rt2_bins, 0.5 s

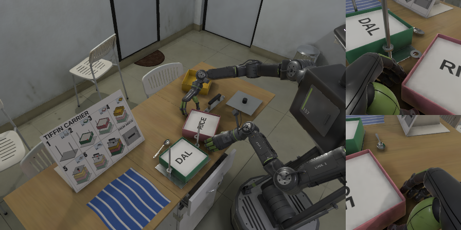R 454 -446 32, -6 60 -80, 100 10 0, 56, tips 15 11 125, 21 82 126, 4 82 125, -13 83 122, -28 85 109. L 414 -226 31, 15 -58 -80, -97 -25 0, 56, tips 15 -12 125, 21 -82 125, 4 -82 125, -12 -83 122, -27 -85 109. Base. Camera 847 570 1058, -19 -69 -69, -97 25 1

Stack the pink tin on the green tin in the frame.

0 125 144 128 128 128 128 105 128 128 128 128 128 128 128 128 128 128 128 128 128 128 128 131 111 128 128 128 128 107 128 128 128 128 128 128 128 128 128 128 128 128 128 128 128 128 128 128
